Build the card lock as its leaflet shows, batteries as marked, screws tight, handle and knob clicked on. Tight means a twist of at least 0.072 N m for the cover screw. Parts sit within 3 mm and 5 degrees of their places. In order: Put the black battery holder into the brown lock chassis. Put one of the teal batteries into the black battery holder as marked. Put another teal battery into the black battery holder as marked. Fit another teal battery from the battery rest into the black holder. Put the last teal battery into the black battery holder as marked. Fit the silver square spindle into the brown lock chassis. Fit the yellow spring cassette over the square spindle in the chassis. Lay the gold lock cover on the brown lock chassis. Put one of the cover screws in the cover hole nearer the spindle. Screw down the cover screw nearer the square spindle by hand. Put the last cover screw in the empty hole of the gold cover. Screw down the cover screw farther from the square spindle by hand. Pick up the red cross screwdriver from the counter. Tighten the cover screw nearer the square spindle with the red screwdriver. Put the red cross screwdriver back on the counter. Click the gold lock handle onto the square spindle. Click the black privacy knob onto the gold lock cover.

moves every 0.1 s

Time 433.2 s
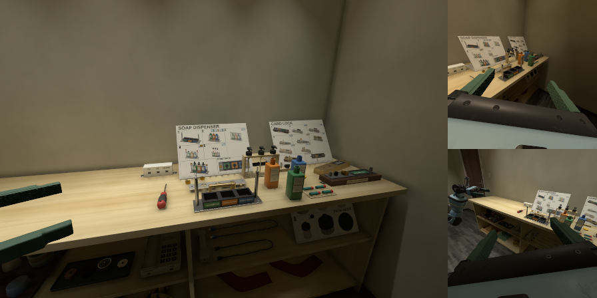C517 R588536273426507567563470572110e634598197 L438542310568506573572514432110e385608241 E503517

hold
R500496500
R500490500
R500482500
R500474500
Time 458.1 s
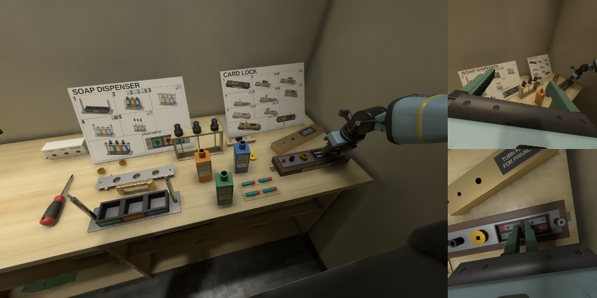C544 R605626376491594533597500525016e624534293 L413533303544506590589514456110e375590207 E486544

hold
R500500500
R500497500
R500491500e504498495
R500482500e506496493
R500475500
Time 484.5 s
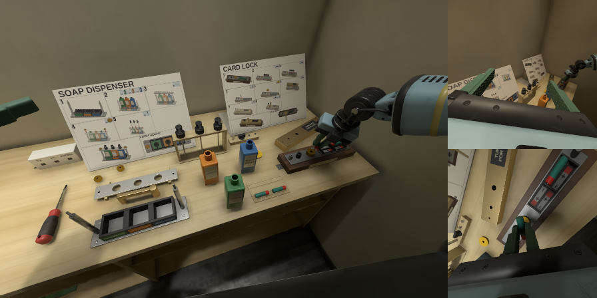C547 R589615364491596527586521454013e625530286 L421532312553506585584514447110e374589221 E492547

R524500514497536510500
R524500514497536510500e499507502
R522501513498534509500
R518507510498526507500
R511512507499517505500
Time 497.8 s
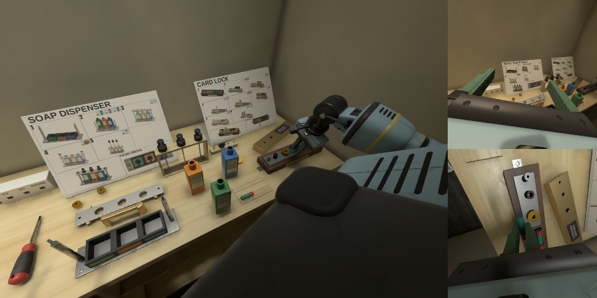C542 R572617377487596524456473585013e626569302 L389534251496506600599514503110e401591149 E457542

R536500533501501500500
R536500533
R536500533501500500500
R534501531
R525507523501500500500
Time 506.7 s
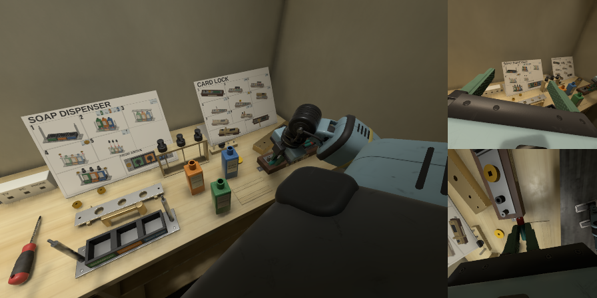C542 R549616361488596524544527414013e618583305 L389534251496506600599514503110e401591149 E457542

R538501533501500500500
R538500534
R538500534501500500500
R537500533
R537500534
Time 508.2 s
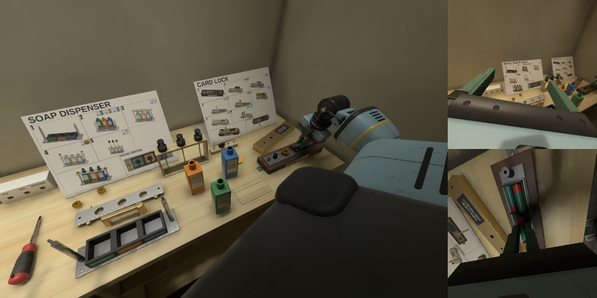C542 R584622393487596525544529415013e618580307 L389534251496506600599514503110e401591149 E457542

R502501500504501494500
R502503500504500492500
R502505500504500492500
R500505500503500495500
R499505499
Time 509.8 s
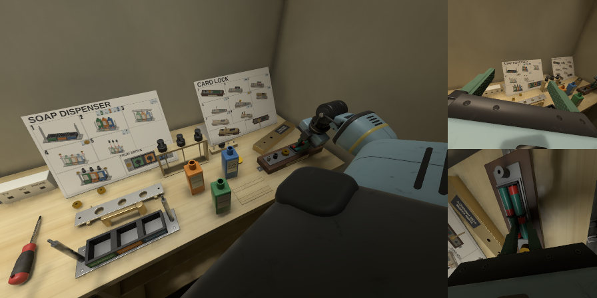C542 R584627393487596526544529415019e618581306 L389534251496506600599514503110e401591149 E457542

R500498499
R501492497
R500485496500498500500
R496479496500494499500
R486481498500485498505
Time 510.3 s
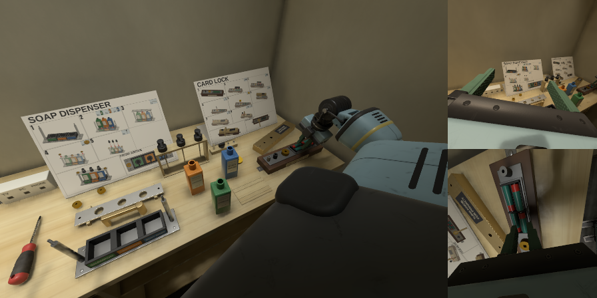C542 R584622392487596526546529416019e619580306 L389534251496506600599514503110e401591149 E457542

R471489501501473496500
R461494503501465495500
R459495503501463495500
R463496502501465496500
R469497501501471497500
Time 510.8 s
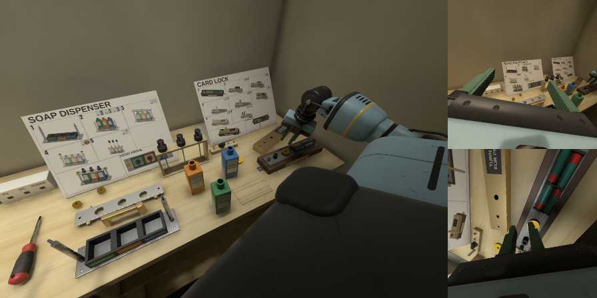C542 R565617392482597518589524460024e616568317 L389534251496506600599514503110e401591149 E457542

R473498502502475497500
R476498502502477498500
R478498502501478499500e488498512
R478499502501479499500e485516509
R476500502501479499500
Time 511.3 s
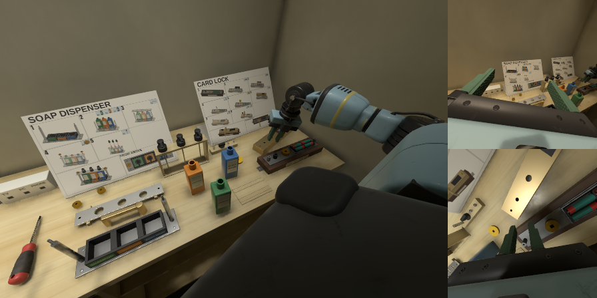C542 R552616393480597512598520503024e610563325 L389534251496506600599514503110e401591149 E457542

R472500502502475499500
R465500502503468499500
R460500502504464500500
R458500502504462501500
R460500502504462501500
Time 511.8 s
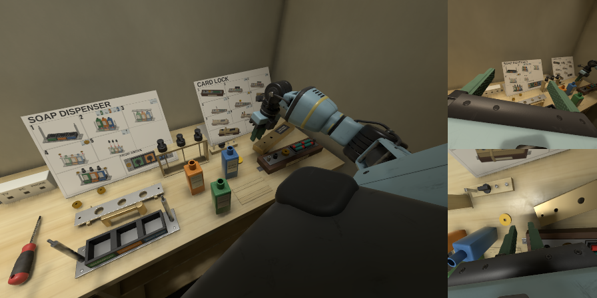C542 R533616393476597503578517560024e594574332 L389534251496506600599514503110e401591149 E457542

R459500502504462502500
R459500502505462503500
R459500503506462504500
R460499503506463504500
R460499502506463505500
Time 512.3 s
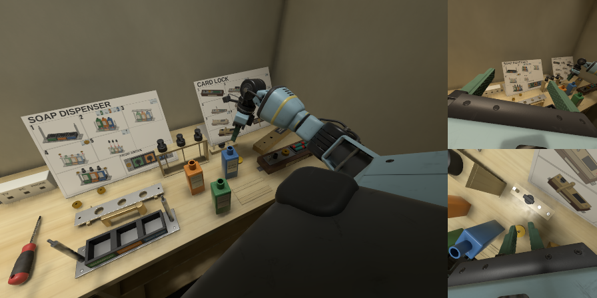C542 R512616395472596494524513596024e573576339 L389534251496506600599514503110e401591149 E457542

R460500502506463506500
R460500502506463506500
R467504502506469505500
R476510501505478504500
R487514500503487502500
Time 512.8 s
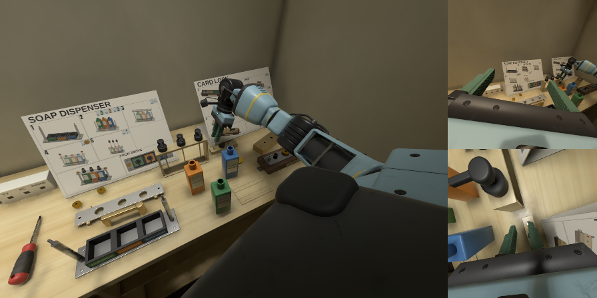C542 R491618395469594485457501590024e553573342 L389534251496506600599514503110e401591149 E457542

R496513500
R500510501
hold
R500501500
hold
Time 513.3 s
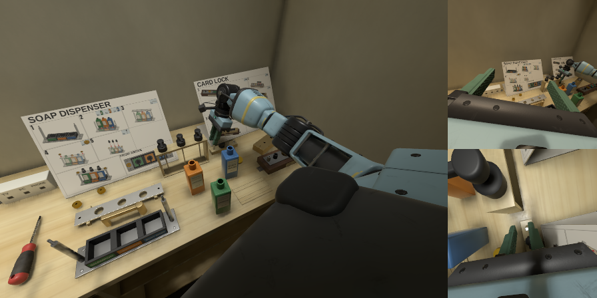C542 R490622396470594484453500589024e550574341 L389534251496506600599514503110e401591149 E457542

hold
R500501502
R500504504499501500500
R499508505
R499511504500501500500
R499510503
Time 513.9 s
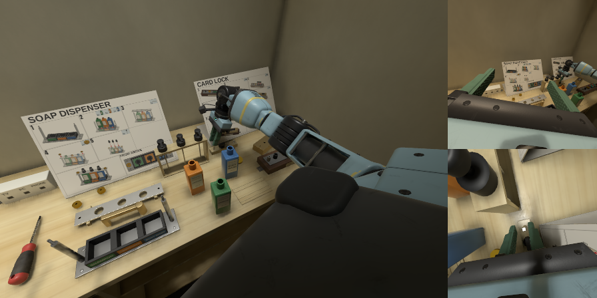C542 R489625397469594484455500589024e547573341 L389534251496506600599514503110e401591149 E457542

R501508501
R500504500
hold
hold
R500500501500500500495
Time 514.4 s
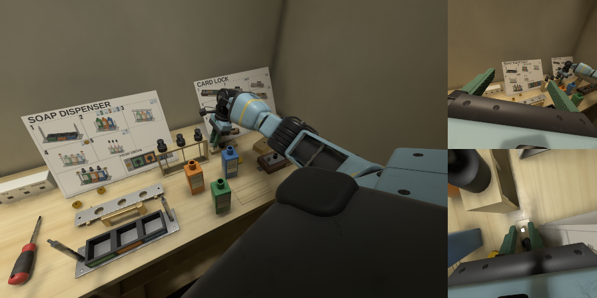C542 R489627398469594484455500589024e547574341 L389534251496506600599514503110e401591149 E457542

hold
R500500500500500500495
hold
R500500500500500500495
hold
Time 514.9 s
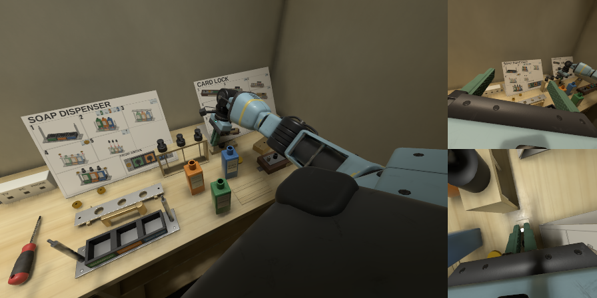C542 R489627398469594484455500589008e546573341 L389534251496506600599514503110e401591149 E457542

R500500500500500500497
hold
R500499500
R500496500
R500491500
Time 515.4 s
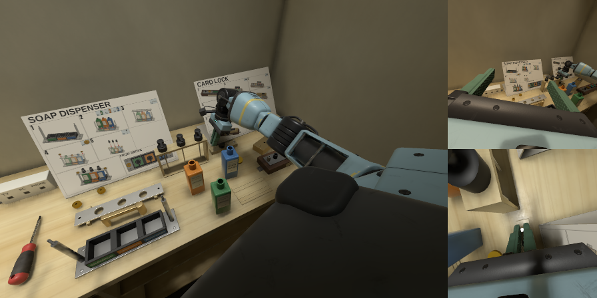C542 R489627398469594484455500589007e547573341 L389534251496506600599514503110e401591149 E457542

R500484500
R502479500
R508478499
R517481497
R533487495e535507498
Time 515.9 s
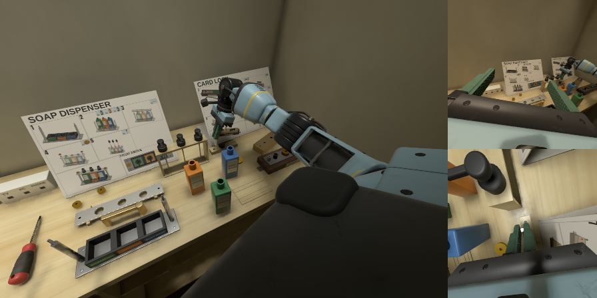C542 R493616397469594485455500589007e553571342 L389534251496506600599514503110e401591149 E457542

R547492493
R553494492
R552494492
R551495492
R552495492
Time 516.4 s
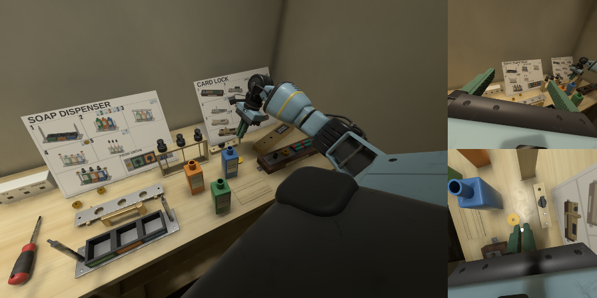C542 R521613393470594485455500589007e580573338 L389534251496506600599514503110e401591149 E457542

R552494492
R552494492
R553494492
R552494492
R552494492
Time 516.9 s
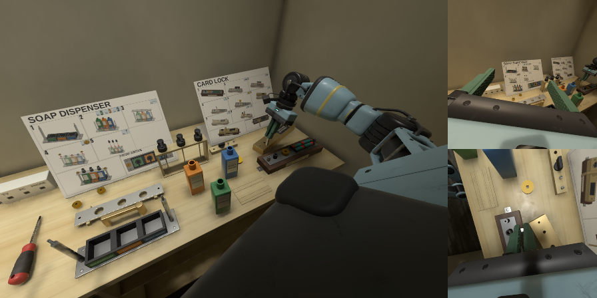C542 R547610389470594485455500589007e603562330 L389534251496506600599514503110e401591149 E457542

R549496492
R537502494
R524510497
R511514498500500500500
R503511499
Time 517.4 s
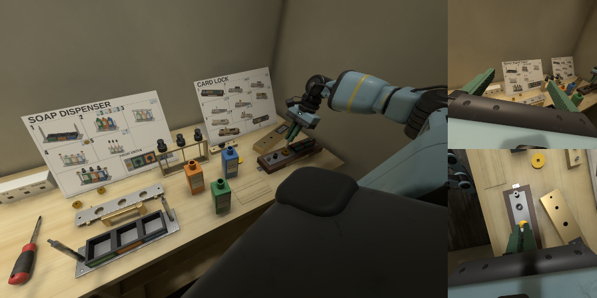C542 R567612386469594484454500589007e613546325 L389534251496506600599514503110e401591149 E457542

R501506500
R500502500
hold
R500500500
hold
R500502500
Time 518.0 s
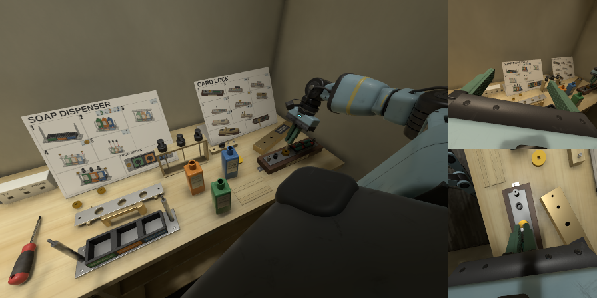C542 R567614386470594484454500589007e613547325 L389534251496506600599514503110e401591149 E457542

R501503499500499500500
R501506499
R501508499
R501511499
R501512500
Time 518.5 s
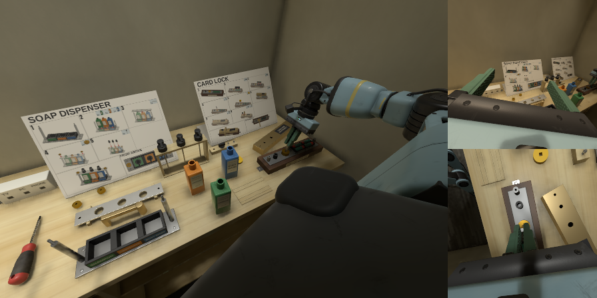C542 R567617386469594484454500589007e613548325 L389534251496506600599514503110e401591149 E457542

R500511500
R500507500
hold
hold
R501503500
R501499500
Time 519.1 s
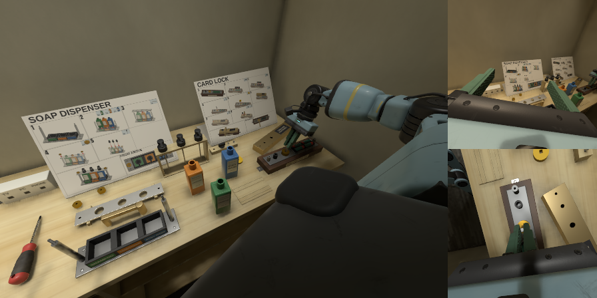C542 R567619386469594484454500589007e612550325 L389535251496506600599514503110e401591149 E457542

R500492500
R500486500
R501486500
R501490500
hold
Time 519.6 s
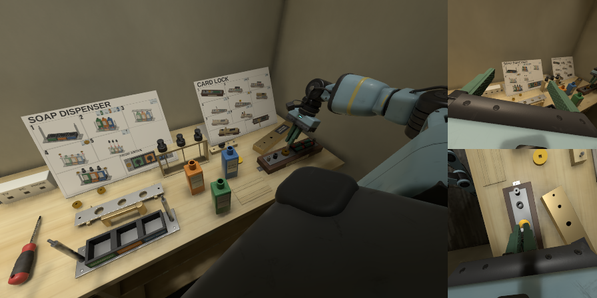C542 R568614386470594484454500589007e613546325 L389534251496506600599514503110e401591149 E457542

hold
hold
R499501500
R499503500500500501500
R500506500
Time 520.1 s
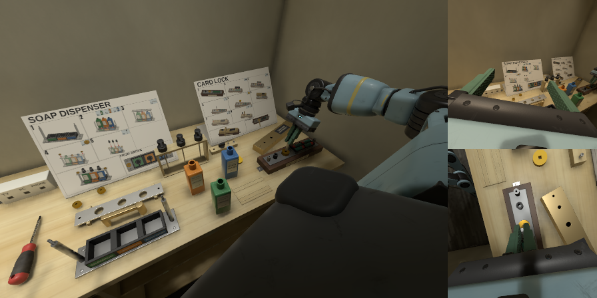C542 R567615386469594484454500589007e613547325 L389534251496506600599514503110e401591149 E457542

R500508500
R500511499
R500512500
R500510500
R500507500
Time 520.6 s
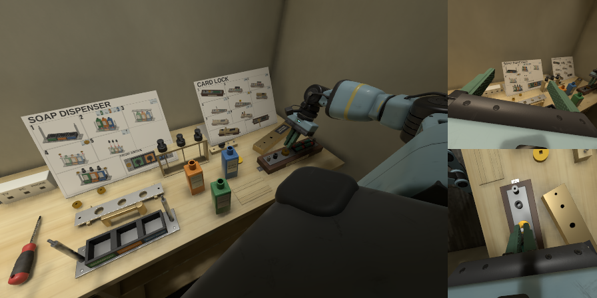C542 R567619386469594484454500589007e612550325 L389534251496506600599514503110e401591149 E457542

hold
hold
R500506499
hold
hold
R500503499
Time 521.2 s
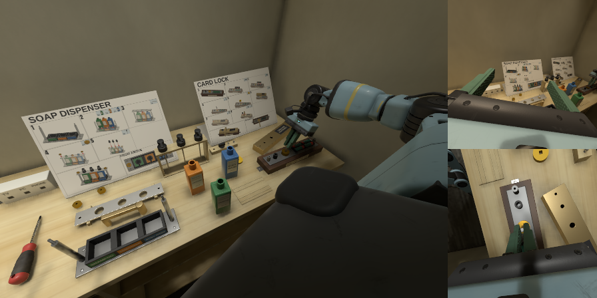C542 R567619386469594484454499589007e612550326 L389534251496506600599514503110e401591149 E457542

R500499499
R500492500
R500486500
R500486499
R500491499
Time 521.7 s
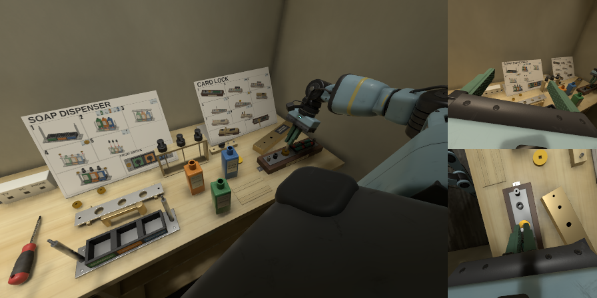C542 R567614386469594484454500589007e613546325 L389534251496506600599514503110e401591149 E457542

R500496500
hold
hold
hold
R500501500499501500500
R501503500
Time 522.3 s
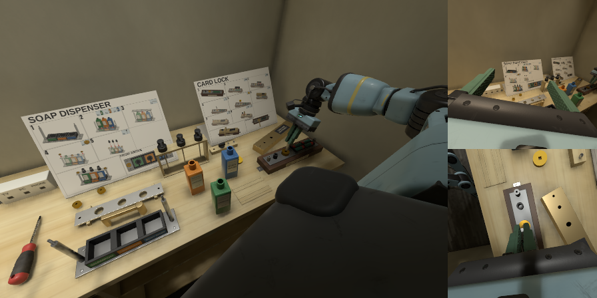C542 R567614386469594483454501589007e613546325 L389534251496506600599514503110e401591149 E457542

R501506501
R500508500
R500511500
R500512500
R500511500
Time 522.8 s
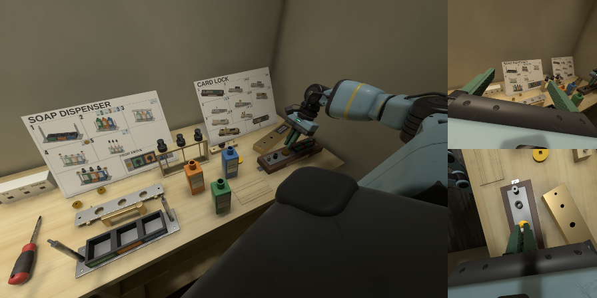C542 R567619386469593483454500589007e612550325 L389534251496506600599514503110e401591149 E457542

R501506500
R501505500
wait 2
R501502500
R501499500
R501492500
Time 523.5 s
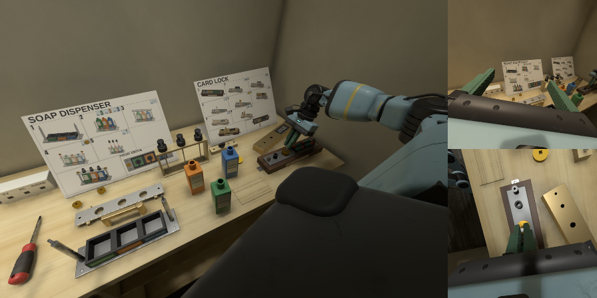C542 R567619386468593483454500589007e612551325 L389534251496506600599514503110e401591149 E457542

R501485500
R500486500
R500491500
R500495500
hold
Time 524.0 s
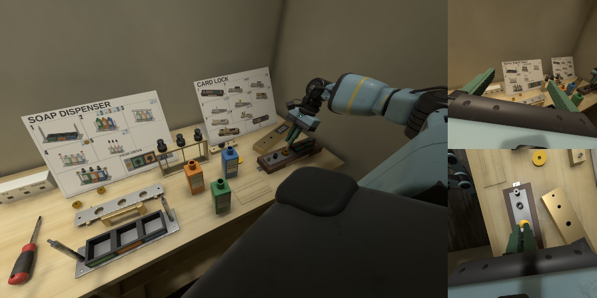C542 R567614386469594484454500589007e613547325 L389534251496506600599514503110e401591149 E457542

hold
hold
R500503499
R499507499501499500500
R499510500
R500512500500500500500
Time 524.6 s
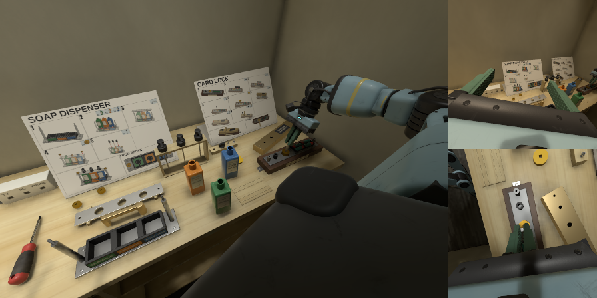C542 R567616386469594484454500589007e613547325 L389534251496506600599514503110e401591149 E457542

R500511500
R500508500
hold
hold
R500502500
hold
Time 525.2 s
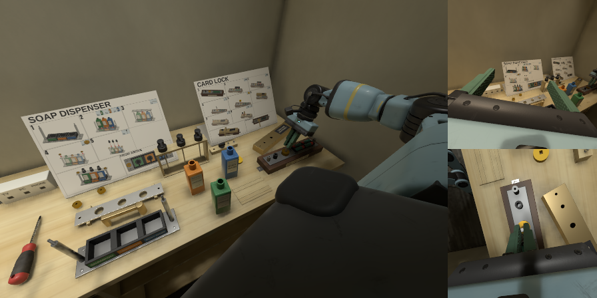C542 R567619386469594484454500589007e612550325 L389534251496506600599514503110e401591149 E457542

R500502500500500500515
hold
hold
hold
R500499500
R500494500
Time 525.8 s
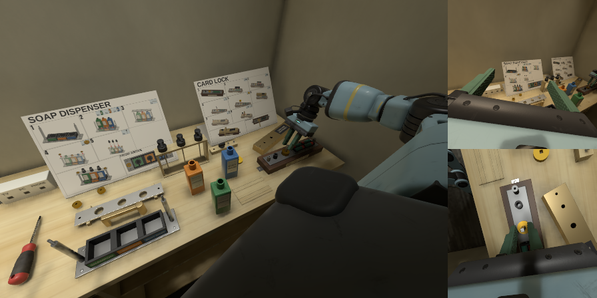C542 R567620386469594484454500589022e612550325 L389534251496506600599514503110e401591149 E457542

R500489500
R497482500
R492479499500498500534
R478485498500495500500
R463495497500492500500
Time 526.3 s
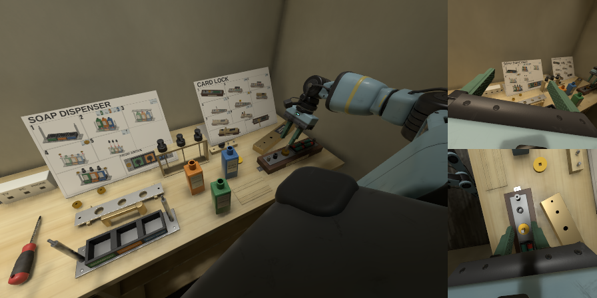C542 R564612386469594483452500588036e612550326 L389534251496506600599514503110e401591149 E457542

R454500497500490499500
R452500497500490499500
R450500497500490500500
R452502497500490500500
R457511497500490500500
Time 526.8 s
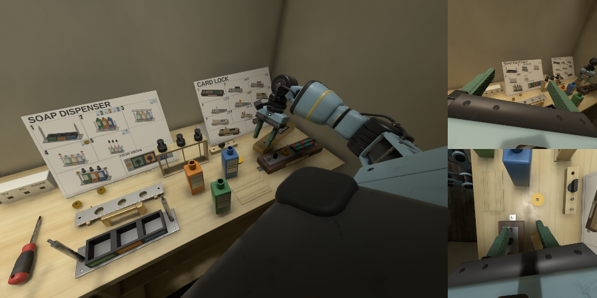C542 R537611384474594478435500576056e595570333 L389534251496506600599514503110e401591149 E457542

R461521497500491500500
R464529497500491500500
R468532497501492500500
R477531498501494501500
R487528499
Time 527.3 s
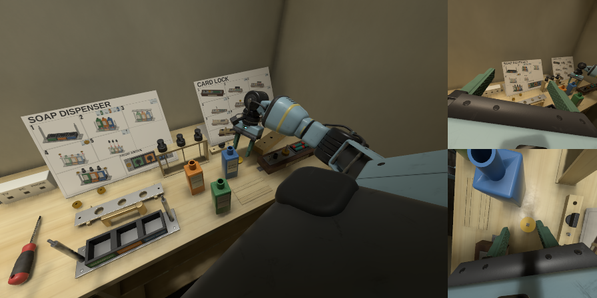C542 R518626382478594474424500565056e579579336 L389534251496506600599514503110e401591149 E457542

R495520500500499500500
R499513499
R500505500
hold
hold
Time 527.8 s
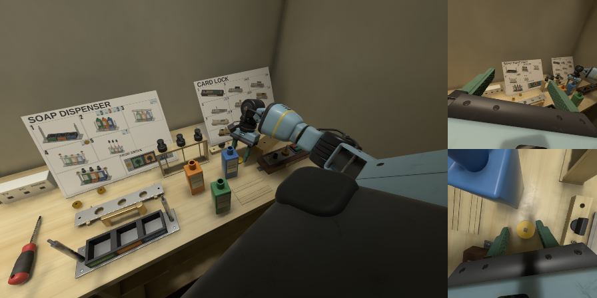C542 R517632382478594474423500564056e577581336 L389534251496506600599514503110e401591149 E457542

R501505503500496500500
R501510506500493500500
R500512505500495500500
R500511502
R500506500
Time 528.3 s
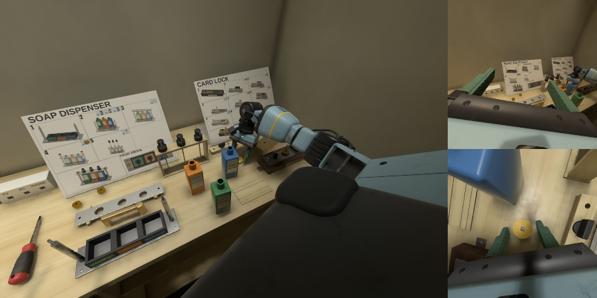C542 R517637384480594472419500559056e573582336 L389534251496506600599514503110e401591149 E457542

hold
hold
R500500500500500500495
hold
R500500500500500500495
